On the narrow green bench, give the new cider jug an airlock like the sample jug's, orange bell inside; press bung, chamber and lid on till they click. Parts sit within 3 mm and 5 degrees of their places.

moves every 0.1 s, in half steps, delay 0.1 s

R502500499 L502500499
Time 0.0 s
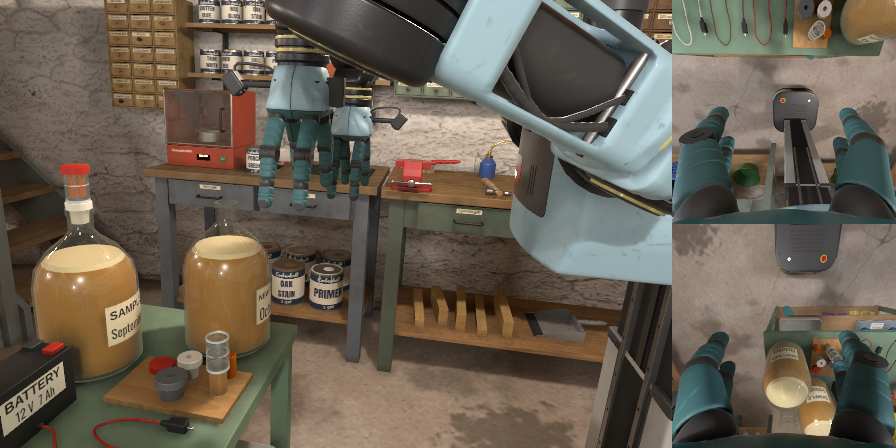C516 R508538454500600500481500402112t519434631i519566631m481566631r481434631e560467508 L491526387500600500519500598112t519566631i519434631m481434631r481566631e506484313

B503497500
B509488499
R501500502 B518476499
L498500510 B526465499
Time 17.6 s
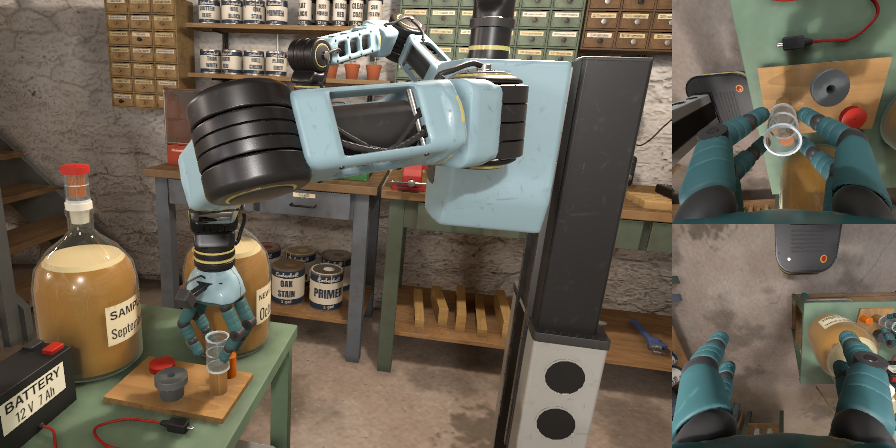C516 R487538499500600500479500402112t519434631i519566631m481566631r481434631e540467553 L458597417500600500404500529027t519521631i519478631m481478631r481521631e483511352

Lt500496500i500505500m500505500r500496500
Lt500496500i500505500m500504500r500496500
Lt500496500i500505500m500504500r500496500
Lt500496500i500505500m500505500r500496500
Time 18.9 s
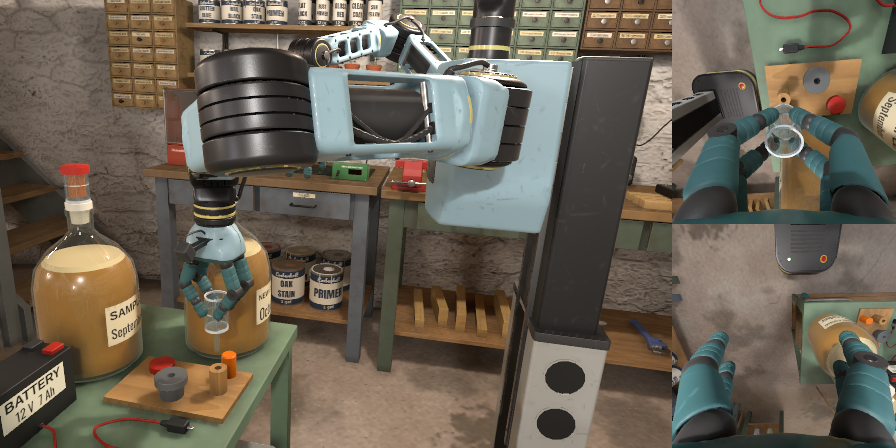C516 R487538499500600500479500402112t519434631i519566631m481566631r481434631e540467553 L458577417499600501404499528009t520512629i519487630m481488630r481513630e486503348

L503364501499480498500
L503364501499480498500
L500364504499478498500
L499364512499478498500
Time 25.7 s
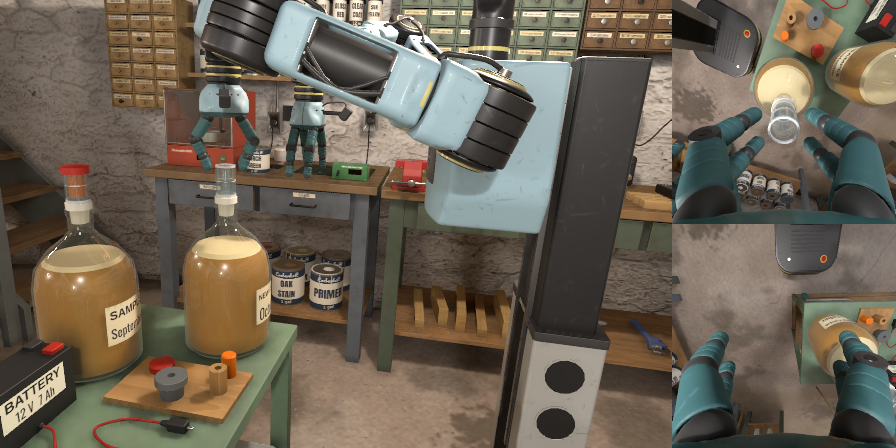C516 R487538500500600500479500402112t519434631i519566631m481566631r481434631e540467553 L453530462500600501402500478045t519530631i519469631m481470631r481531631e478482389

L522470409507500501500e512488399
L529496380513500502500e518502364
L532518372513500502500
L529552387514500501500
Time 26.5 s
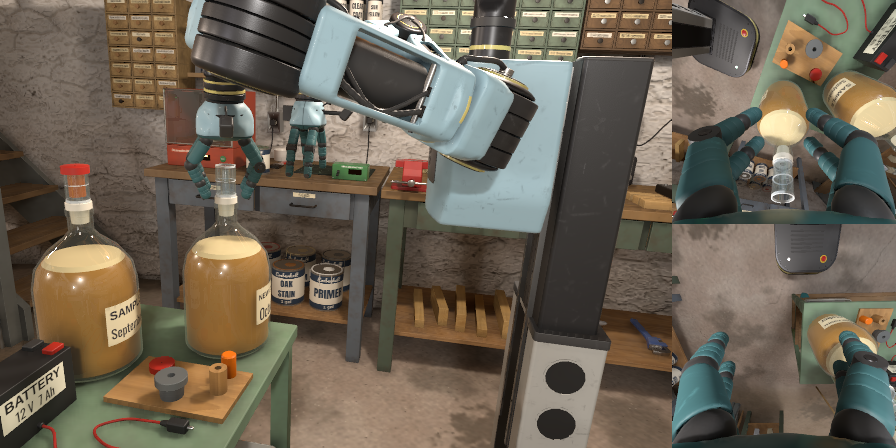C516 R487538499500600500479500402112t519434631i519566631m481566631r481434631e540467553 L459540433496599515403500478045t519530631i519470631m481470631r481531631e485487353

L505636497513500502500
L504636498513500502500e501552486
L504636498514500504500
L504634498511500503500
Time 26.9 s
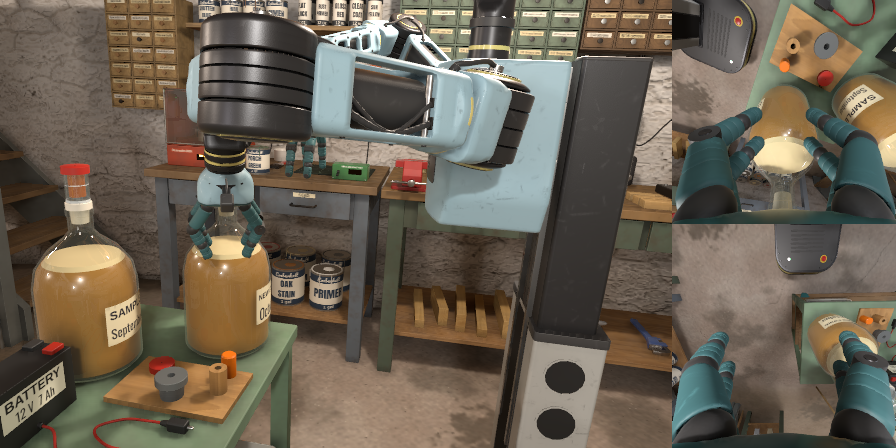C516 R487538499500600500479500402112t519434631i519566631m481566631r481434631e540467553 L459563433495597522403500478044t519530631i519470631m481470631r481531631e486498349

L504634498509500504500
L504632498
L504626498e490548519
L502602499
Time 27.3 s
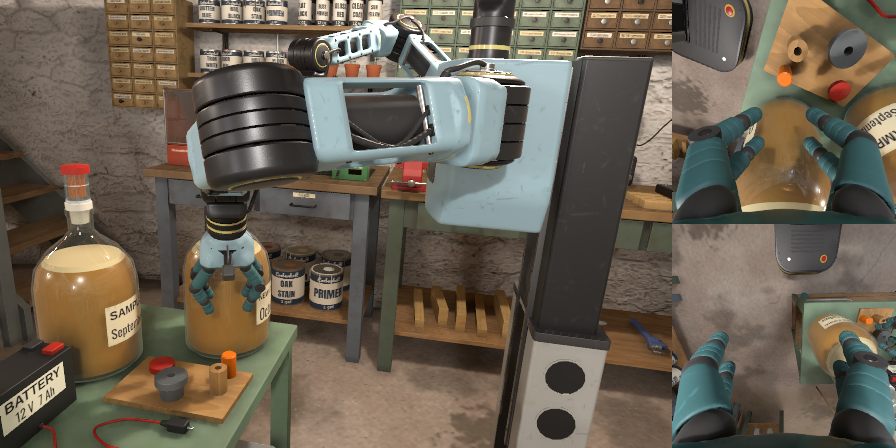C516 R487538499500600500479500402112t519434631i519566631m481566631r481434631e540467553 L460587432494596526402500478044t519530631i519470631m481470631r481531631e485507349

L502572499
L502540499
hold
hold
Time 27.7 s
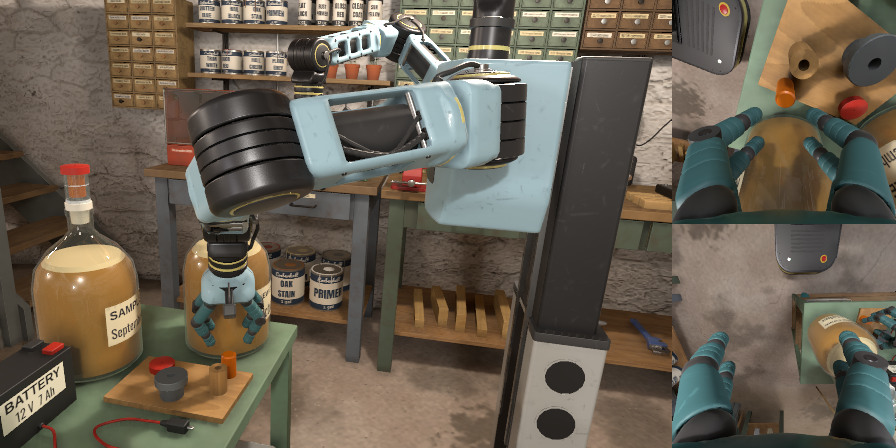C516 R487538499500600500479500402112t519434631i519566631m481566631r481434631e540467553 L460599432494596527403500478044t519530631i519470631m481470631r481531631e484513352

L500500500500500500500
hold
hold
hold
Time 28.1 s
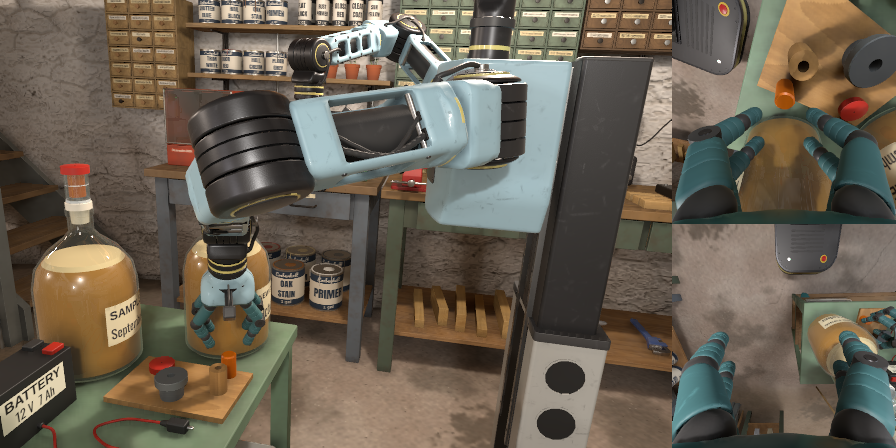C516 R487538499500600500479500402112t519434631i519566631m481566631r481434631e540467553 L459599432494596527403500478044t519530631i519470631m481470631r481531631e484513352

hold
hold
L503498501
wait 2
L501518502t500496500i500505500m500505500r500495500
L501534502
L500540500t500496500m500505500
L502530499t500496500i500505500m500505500r500495500
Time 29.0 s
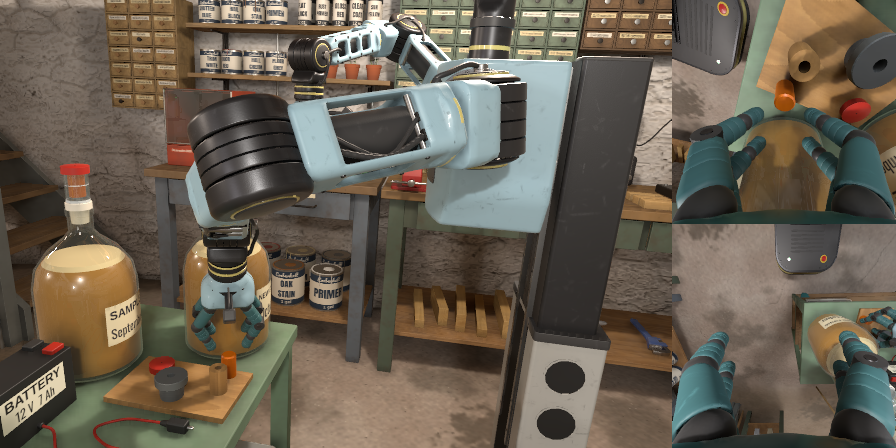C516 R487538499500600500479500402112t519434631i519566631m481566631r481434631e540467553 L459602433494596527402500478039t519528631i519472631m481472631r481528631e483514353

L502516499t500496500i500505500m500505500r500495500
Lt500496500m500505500r500495500
Lt500496500i500504500m500505500r500495500
Lt500496500i500504500m500505500r500496500
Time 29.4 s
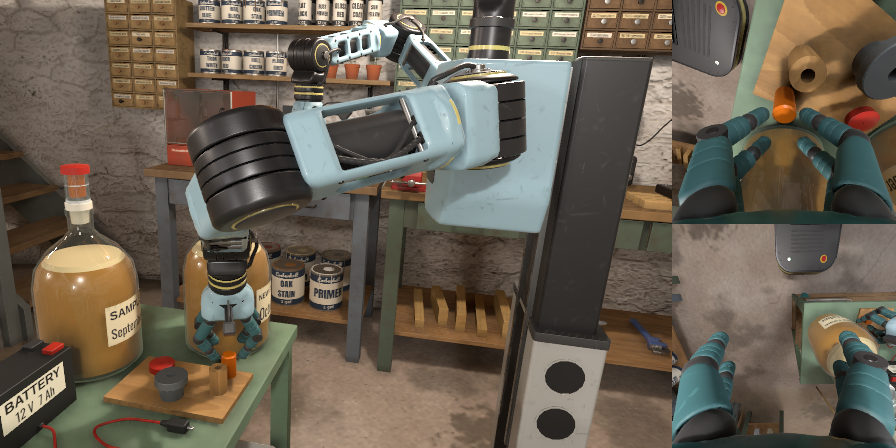C516 R487538499500600500479500402112t519434631i519566631m481566631r481434631e540467553 L459606433494596527403500478029t519523631i519478631m481478631r481523631e483516354

Lt500496500i500504500m500505500r500496500
Lt500496500i500504500m500505500r500496500
Lt500501500i500499500m500505500r500496500
L502496499m500505500r500496500
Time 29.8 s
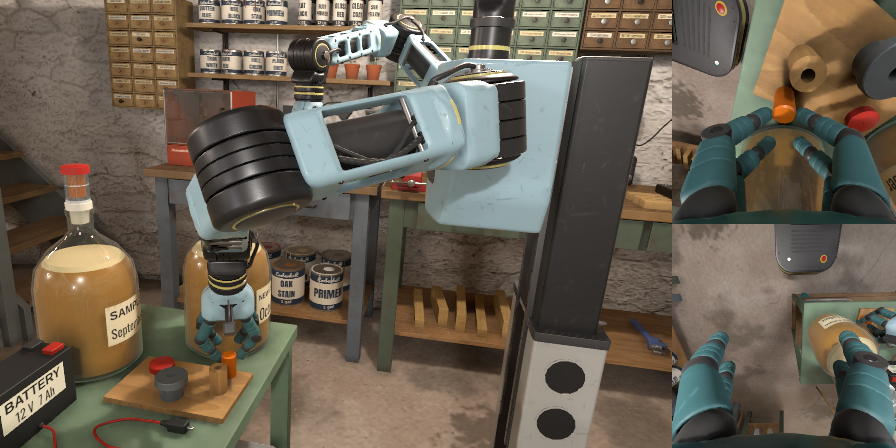C516 R487538499500600500479500402112t519434631i519566631m481566631r481434631e540467553 L459606433494596527403500478022t519519631i519481631m481483631r481518631e483516354

L502474499m500505500r500496500
L502448499m500505500r500496500
L502414499m500505500r500496500
L502392499m500505500r500496500e507448478
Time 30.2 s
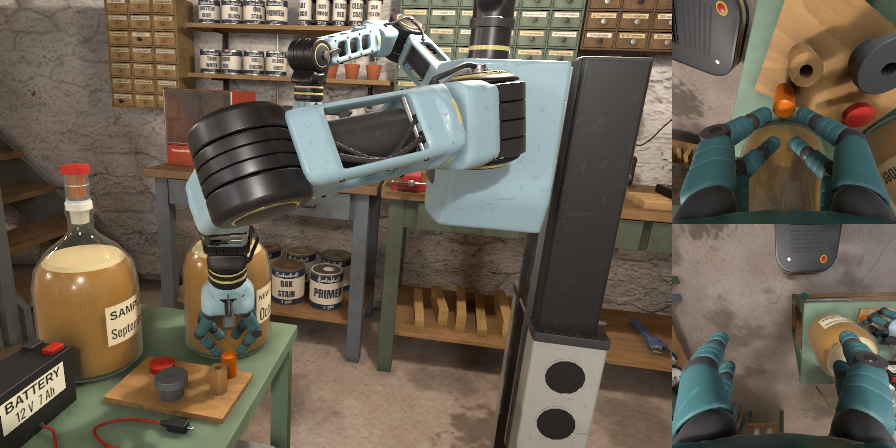C516 R487538499500600500479500402112t519434631i519566631m481566631r481434631e540467553 L459602433494596527403500478025t519520631i519480631m481489631r481514631e483515353

L503378501m500505500r500496500
L503374501m500504500r500496500
L503372501499494498500t500498500i500504499m500503499r500497499
L502370499499486498500t500494498i500510497m500507496r500493496
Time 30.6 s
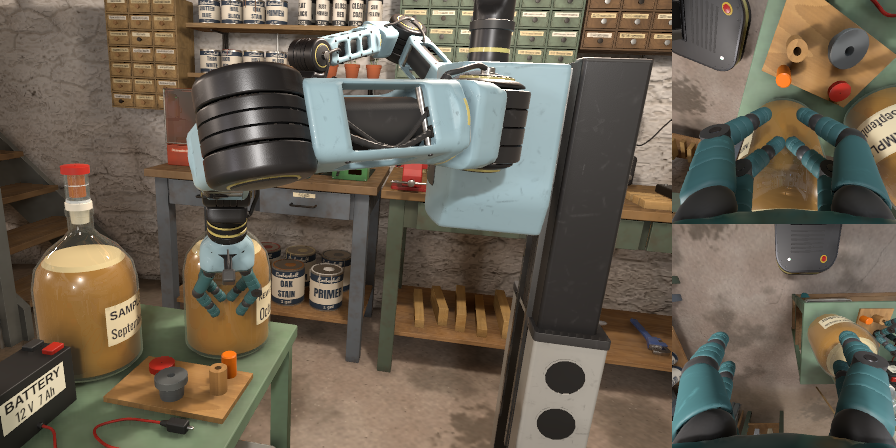C516 R487538499500600500479500402112t519434631i519566631m481566631r481434631e540468553 L459583433493596527403499478025t519520631i519479631m481494631r481509631e485506348

L502370499500482500500t500496500i500504500m500501500r500495500
L503370501500480500500t500497501i500503501r500497501
L503370501502480499500t500498502i500501502r500497501e510448497
L502370504501478497500t500496501i500503501r500496500
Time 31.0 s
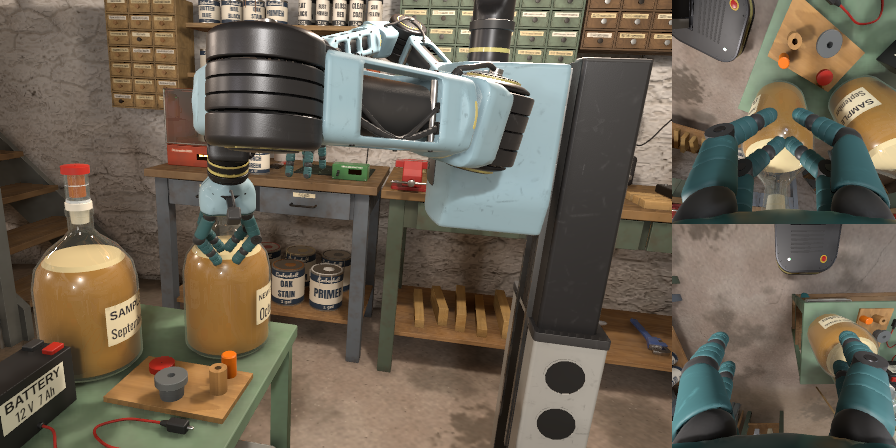C516 R487538499500600500479500402112t519434631i519566631m481566631r481434631e540468553 L459560432490596526405499469015t519516631i519485630m481494631r481508631e488499346

L500372509499474498500t500495500i500504500
L497374520499470498500t500494499i500505500r500497499
L492380536500470500500t500494500i500505500
L486388555500470500500t500495500i500505500
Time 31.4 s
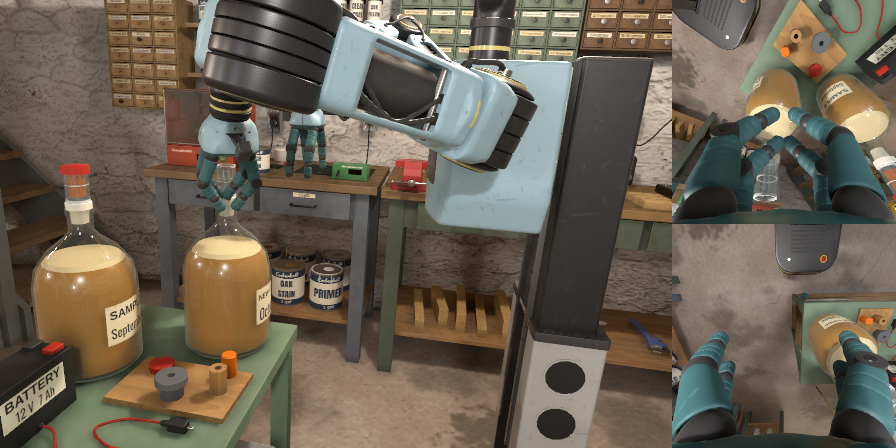C516 R487538499500600500479500402112t519434631i519566631m481566631r481434631e540467553 L459538434487596525411500455006t519511631i519489631m481493632r481507632e488489347

L480408578500474500500t500495500i500505500
L475428597500476500500t500498499i500503499m500506498r500494498
L471452611500480500500t500495497i500508496m500511495r500489495
L470472613501480502500t500497498i500506497m500508497r500492497e477468619
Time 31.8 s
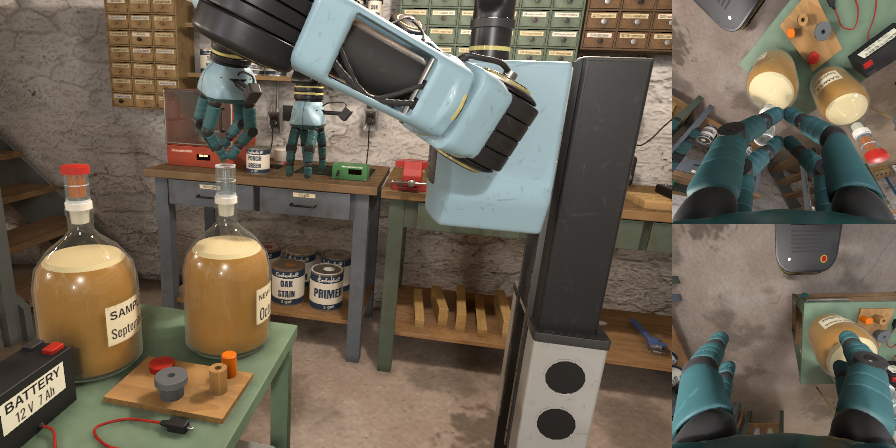C516 R487538499500600500479500402112t519434631i519566631m481566631r481434631e540467553 L455521445484596522419500441000t519506631i519492632m481493632r481506632e484480360

L475488597501484502500i500505498r500493497e485478601
L482498573501488502500t500497499
L490500541i500504498m500507497
L496502518r500494497
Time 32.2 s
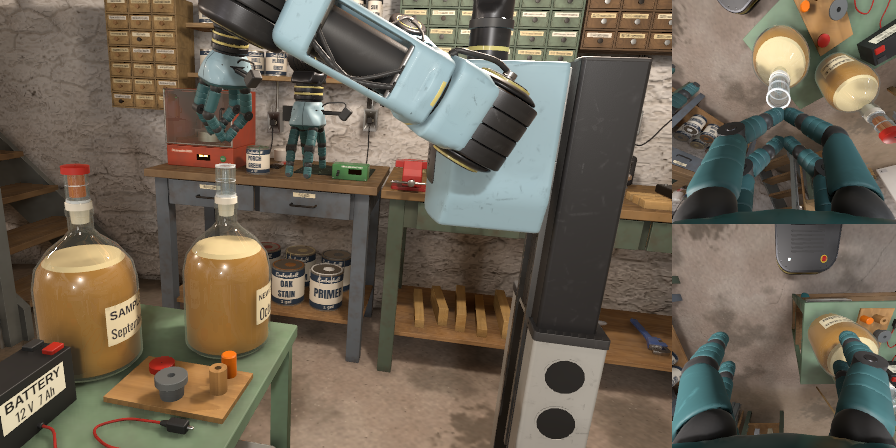C516 R487538500500600500479500402112t519434631i519566631m481566631r481434631e540467553 L451518463482597519426500433000t519506631i519493631m481494632r481506632e481476379

Lt500497499m500506497
hold
L501500497503500501500t500498499
Lr500494497
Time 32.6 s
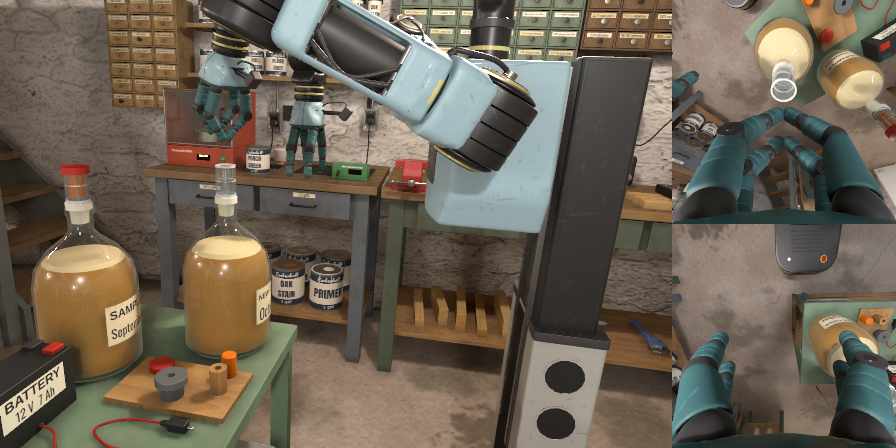C516 R487538499500600500479500402112t519434631i519566631m481566631r481434631e540467553 L450518466482596520427500432000t519506631i519493631m481494632r481506632e481476382

Li500504498
L503498494500502500500m500505497r500495497
L511496474500512500500t500505500i500497500m500497499r500503499
L519496447500522500500t500517501i500484501m500484500r500516500
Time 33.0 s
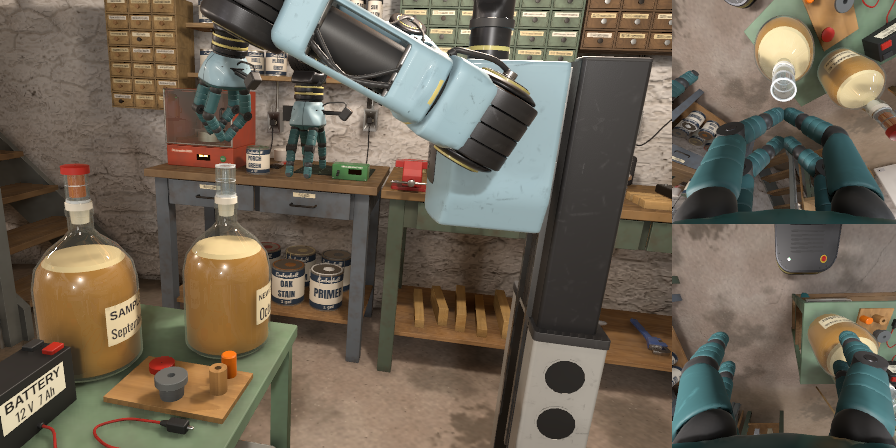C516 R487538500500600500479500402112t519434631i519566631m481566631r481434631e540467553 L450518465482596520426500432000t519506631i519493631m481494632r481506631e480476381

L526498421500534500500t500524501i500477501m500475500r500525500
L528500404500542500500i500479500m500478500
L531506393500546500500
L532518390500546500500
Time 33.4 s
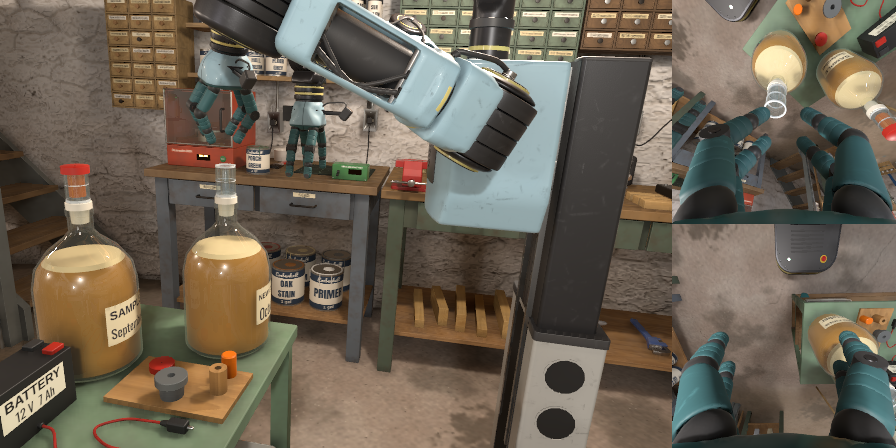C516 R487538500500600500479500402112t519434631i519566631m481566631r481434631e540467553 L453518454485596524416500446037t519528632i519475632m481474632r481526632e482478369

L532538402499546498500i500498500
L527562418497544499500t500500499
L520592444497532499500m500501500
L513616466r500499500
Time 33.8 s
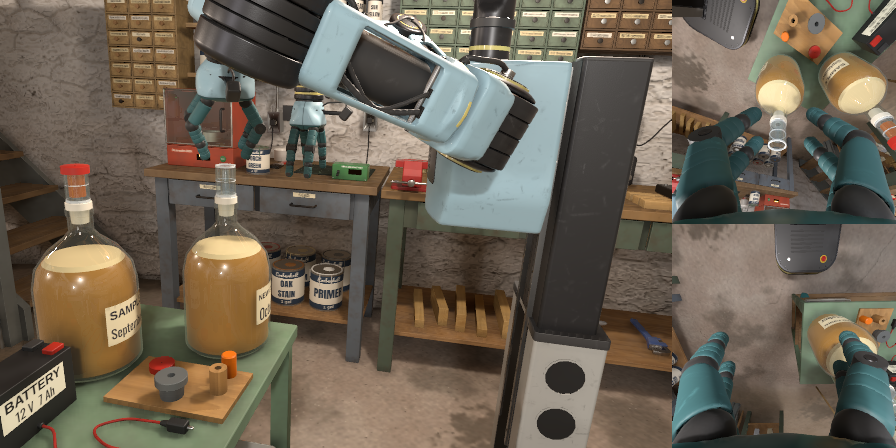C516 R487538499500600500479500402112t519434631i519566631m481566631r481434631e540467553 L458523437491596527404500471046t519531632i519469631m481468631r481532631e487486351

L507632483e504548478
L505636493e499542489
L504636498
L504638500
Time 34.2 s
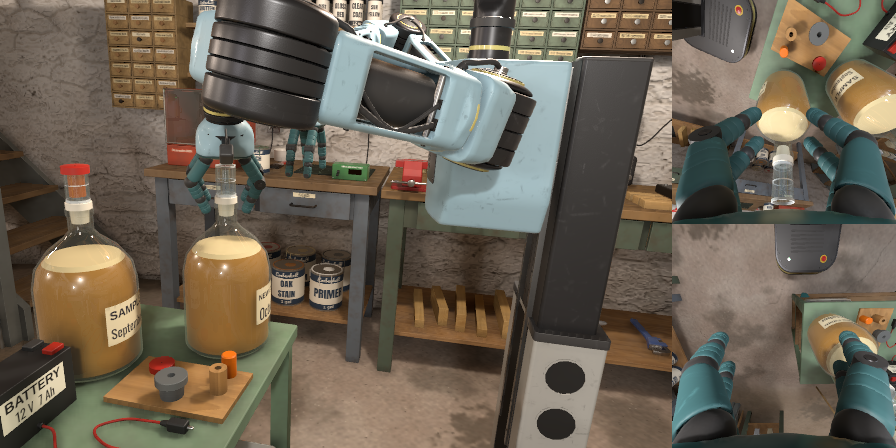C516 R487538499500600500479500402112t519434631i519566631m481566631r481434631e540467553 L459545433494596527403500478046t519531631i519469631m481469631r481531631e488494346

L504638500
L502638499
L502638499e488546516
L502638499
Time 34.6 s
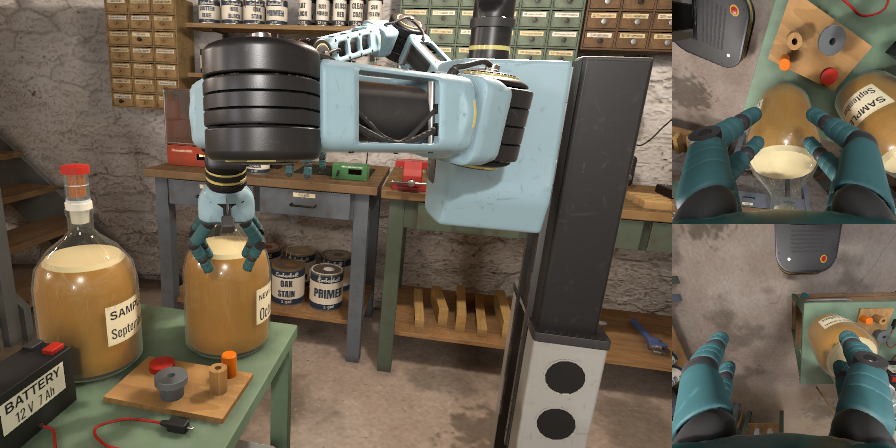C516 R487538499500600500479500402112t519434631i519566631m481566631r481434631e540467553 L459569433494596527402500478046t519531631i519469631m481469631r481531631e487503346

L502630499
L502616499
L503584501
L502552499
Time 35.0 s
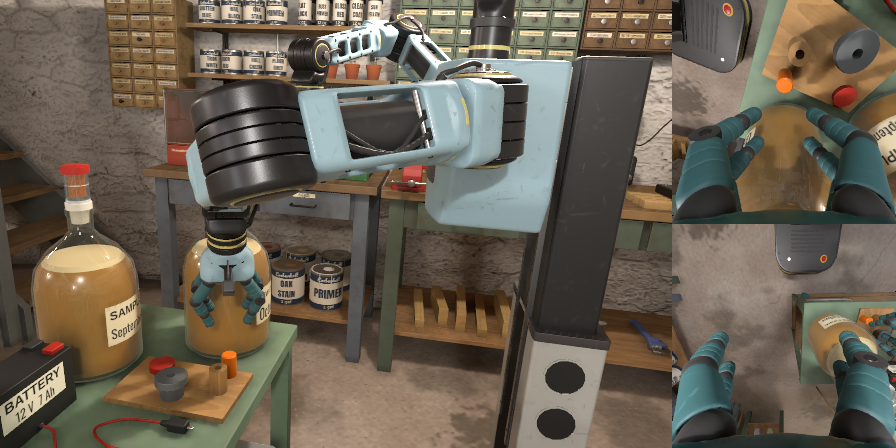C516 R487538499500600500479500402112t519434631i519566631m481566631r481434631e540467553 L459592433494596527402500478045t519531631i519469631m481469631r481531631e485511350

L502524499
L500510500
hold
L503500501500500500500
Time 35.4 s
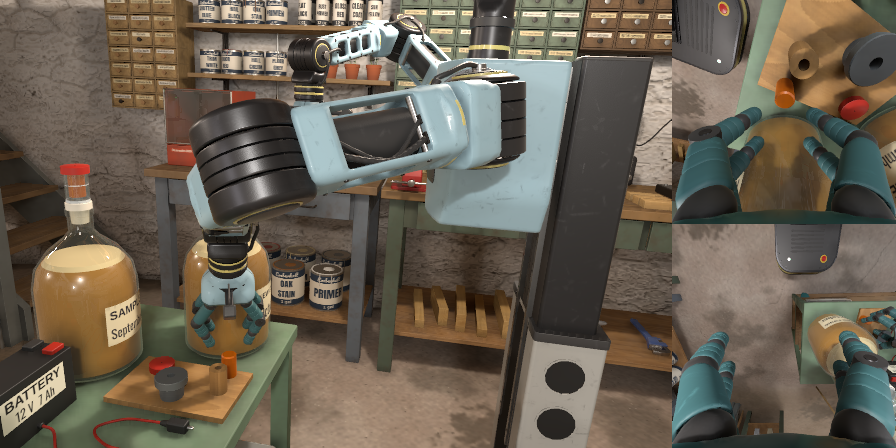C516 R487538499500600500479500402112t519434631i519566631m481566631r481434631e540467553 L460599433494596527403500478046t519531631i519469631m481469631r481531631e484515351

hold
L502498499
hold
L502502499t500495500i500505500m500505500r500495500
L502516499
L501532497i500505500m500505500r500495500
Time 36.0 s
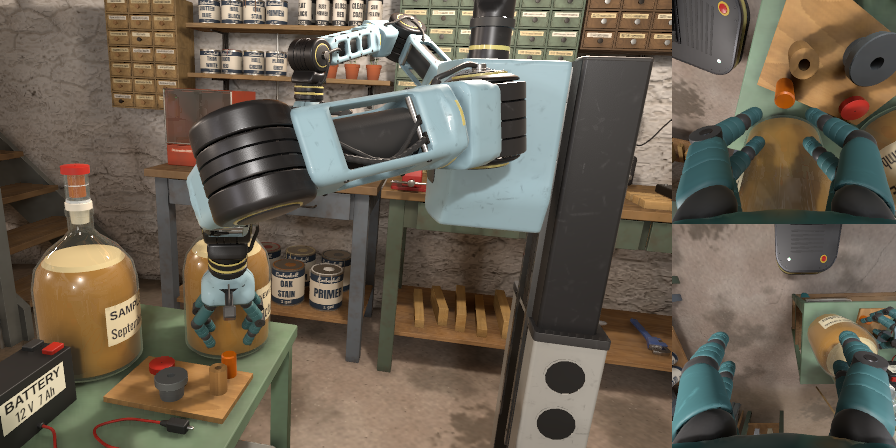C516 R487538499500600500479500402112t519434631i519566631m481566631r481434631e540467553 L460600433494596527402500478041t519528631i519471631m481471631r481529631e484515351

L501536497t500496500i500505500m500506500r500495500
L499530498t500496500i500505500m500506500r500495500
L502518499t500496500i500505500m500506500r500495500
Lt500496500i500505500m500506500r500495500
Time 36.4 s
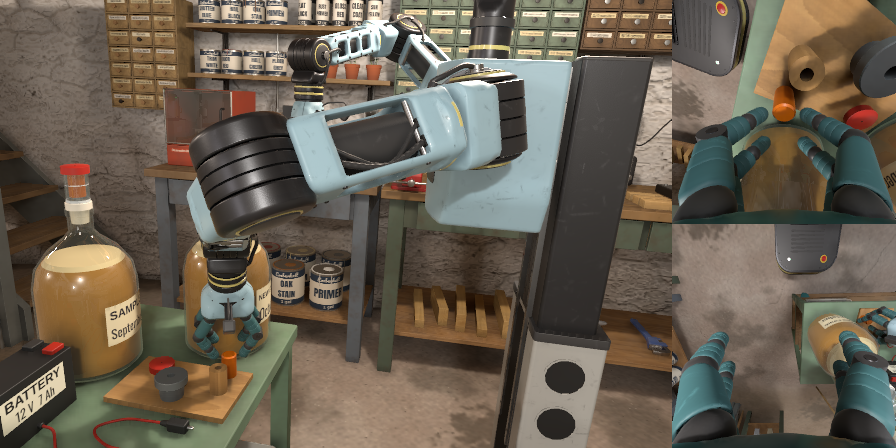C516 R487538499500600500479500402112t519434631i519566631m481566631r481434631e540467553 L459605432494596527402500478031t519523631i519477631m481478631r481523631e484517353

Lt500496500i500505500m500506500r500495500
Lt500496500i500505500m500506500r500495500
Lt500496500i500505500m500506500r500495500
Lt500501500i500501500m500506500r500495500
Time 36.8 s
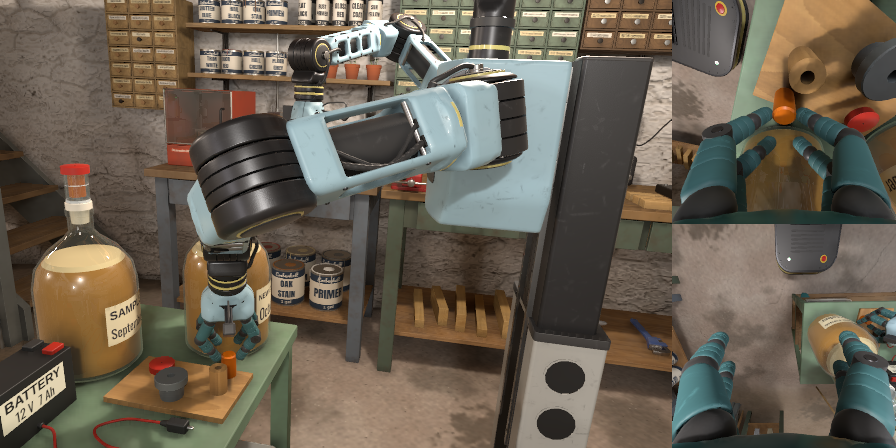C516 R487538499500600500479500402112t519434631i519566631m481566631r481434631e540467553 L459606432494596527402500478022t519519631i519481631m481484631r481518631e484518353

Lm500506500r500495500
L503494501m500506500r500495500
L503474501m500506500r500495500
L502446499m500506500r500495500e500472491
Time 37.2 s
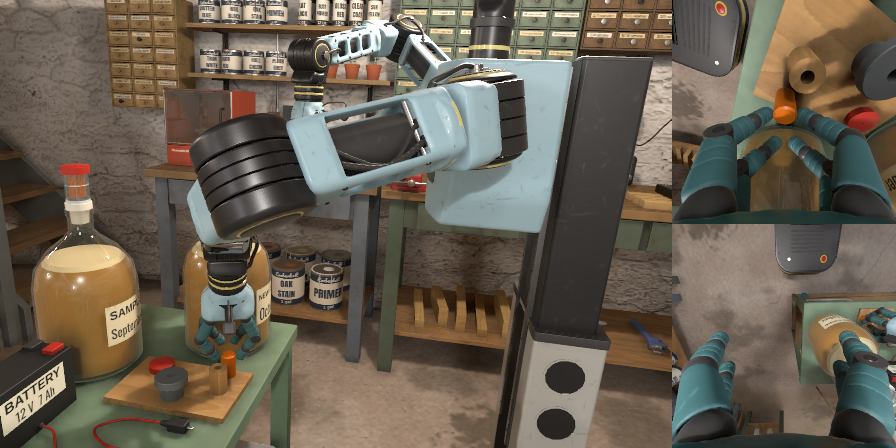C516 R487538499500600500479500402112t519434631i519566631m481566631r481434631e540467553 L459606432494596527402500478023t519521631i519481632m481491631r481512631e484518353

L500414500r500495500e502456483
L503392501r500495500
L503378501t500498499i500505498m500504498r500497498
L503372501t500494499i500510497m500509496r500492496
